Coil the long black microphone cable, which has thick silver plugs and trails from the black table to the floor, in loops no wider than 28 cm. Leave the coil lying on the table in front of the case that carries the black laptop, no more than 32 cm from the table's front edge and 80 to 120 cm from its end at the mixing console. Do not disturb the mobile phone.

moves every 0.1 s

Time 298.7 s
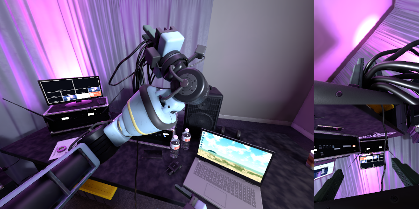C523 R512625318434526570429510430099e574636211 L493483349451441564482579559014e459560322 E514523

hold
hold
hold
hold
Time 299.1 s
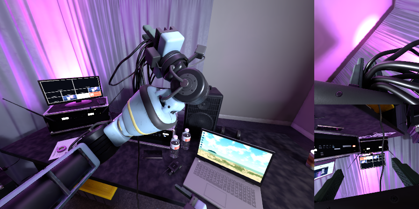C523 R512625318434526570429510430099e574636211 L493483349451441564482579559014e459560322 E514523

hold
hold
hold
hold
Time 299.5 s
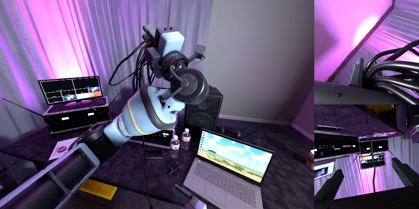C523 R512625318434526570429510430099e574636211 L493483349451441564482579559014e459560322 E514523

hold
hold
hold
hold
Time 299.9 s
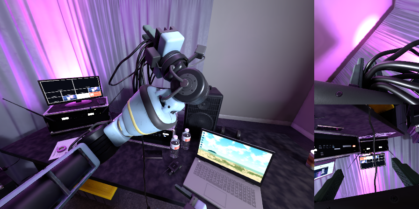C523 R512625318434526570429510430099e574636211 L493483349451441564482579559014e459560322 E514523

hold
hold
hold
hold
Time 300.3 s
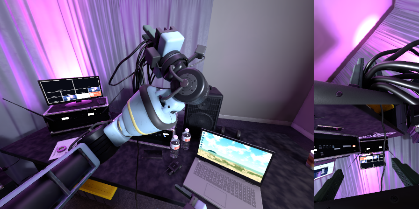C523 R512625318434526570429510430099e574636211 L493483349451441564482579559014e459560322 E514523

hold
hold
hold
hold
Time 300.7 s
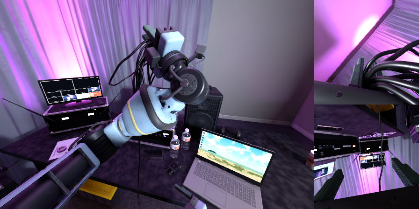C523 R512625318434526570429510430099e574636211 L493483349451441564482579559014e459560322 E514523

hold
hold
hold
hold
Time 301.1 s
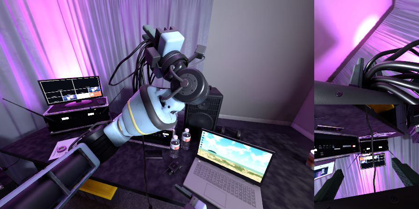C523 R512625318434526570429510430099e574636211 L493483349451441564482579559014e459560322 E514523

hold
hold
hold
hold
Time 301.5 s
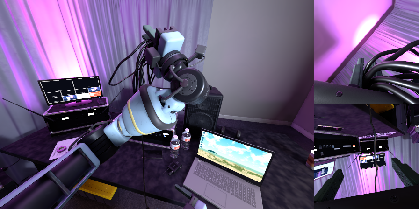C523 R512625318434526570429510430099e574636211 L493483349451441564482579559014e459560322 E514523

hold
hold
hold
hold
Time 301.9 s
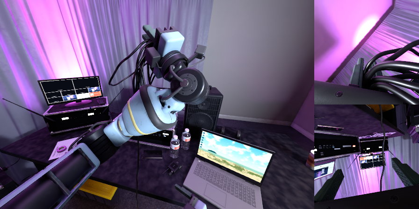C523 R512625318434526570429510430099e574636211 L493483349451441564482579559014e459560322 E514523

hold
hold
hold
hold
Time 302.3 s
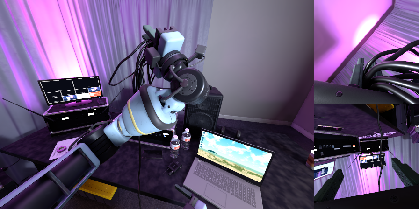C523 R512625318434526570429510430099e574636211 L493483349451441564482579559014e459560322 E514523

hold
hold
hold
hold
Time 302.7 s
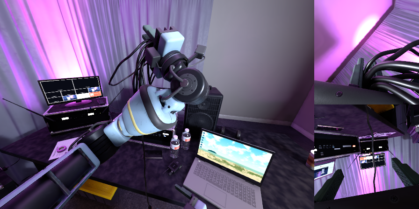C523 R512625318434526570429510430099e574636211 L493483349451441564482579559014e459560322 E514523

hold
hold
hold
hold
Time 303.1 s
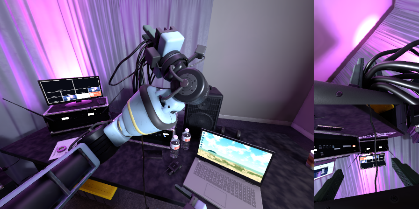C523 R512625318434526570429510430099e574636211 L493483349451441564482579559014e459560322 E514523

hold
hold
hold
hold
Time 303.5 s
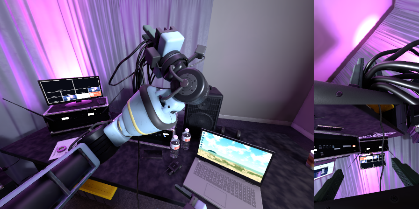C523 R512625318434526570429510430099e574636211 L493483349451441564482579559014e459560322 E514523

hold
R480497509498501497497
R460494518496501494500e444502523
R452492522496501493496e447497531
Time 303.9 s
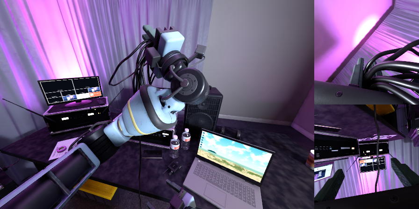C523 R500624324436532570429511430094e562637216 L493483349451441564482579559014e459560322 E514523

R454494521496500494484e471493537
R463500522497500496500e487493536
R472508522498500498485e496493531
R476511523e499492527
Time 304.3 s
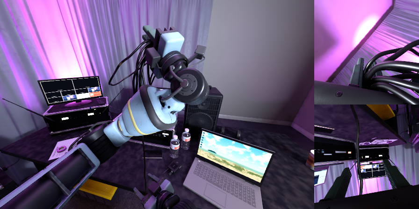C523 R485625334438538569430513430066e554634231 L493483349451441564482579559014e459561322 E514523

R479511522e496492523
R488508513e497495512
Re499499503
hold
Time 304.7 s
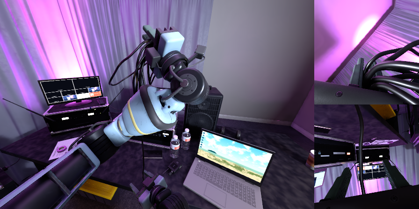C523 R481628338438538569430513430066e552631238 L493483349451441564482579559014e459560322 E514523

R500500499500500500460
R500500500500500500460
R500500500500500500460
R501500500500500500460
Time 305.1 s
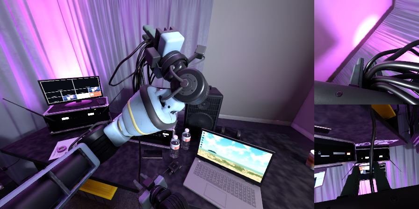C523 R481628338438538569430513430020e552632238 L493483349451441564482579559014e459560322 E514523

hold
hold
hold
hold
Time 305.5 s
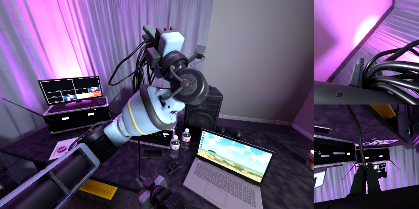C523 R481628338438538569430513430006e553632238 L493483349451441564482579559014e459561322 E514523

hold
hold
hold
hold
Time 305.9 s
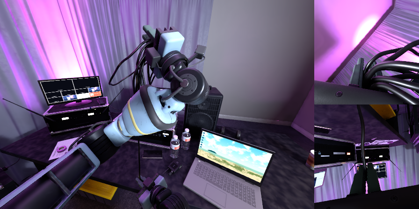C523 R481627338438538569430513430006e553632238 L493483349451441564482579559014e459561322 E514523

hold
hold
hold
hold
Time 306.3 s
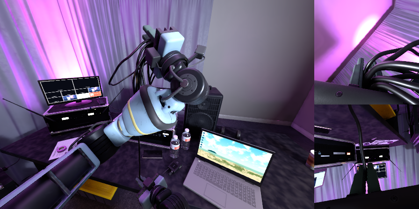C523 R481627338438538569430513430006e552632238 L493483349451441564482579559014e459561322 E514523

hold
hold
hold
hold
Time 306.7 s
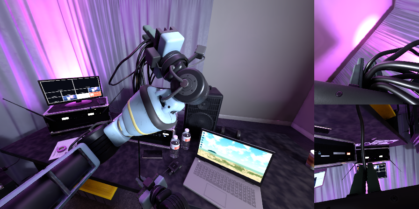C523 R481628338438538569430513430006e552632238 L493483349451441564482579559014e459561322 E514523

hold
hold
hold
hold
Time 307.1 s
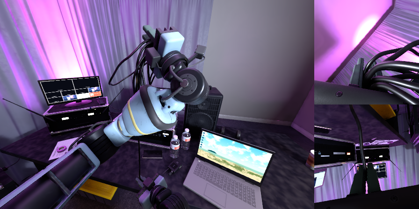C523 R481627338438538569430513430006e552632238 L493483349451441564482579559014e459561322 E514523

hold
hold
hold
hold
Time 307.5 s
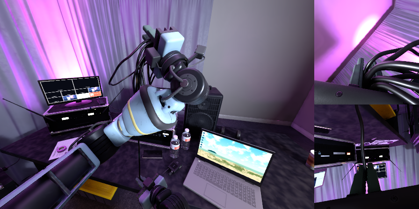C523 R481627338438538569430513430006e552632238 L493483349451441564482579559014e459561322 E514523

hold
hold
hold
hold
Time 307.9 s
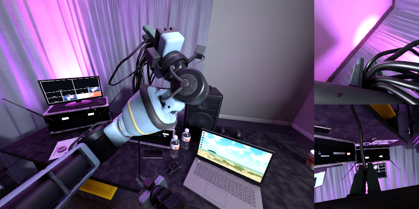C523 R481627338438538569430513430006e552632238 L493483349451441564482579559014e459561322 E514523

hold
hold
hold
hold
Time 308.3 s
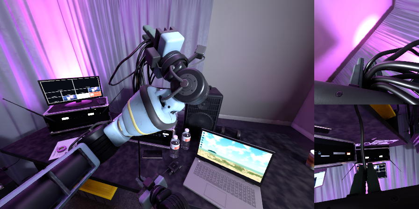C523 R481627338438538569430513430006e552632238 L493483349451441564482579559014e459561322 E514523

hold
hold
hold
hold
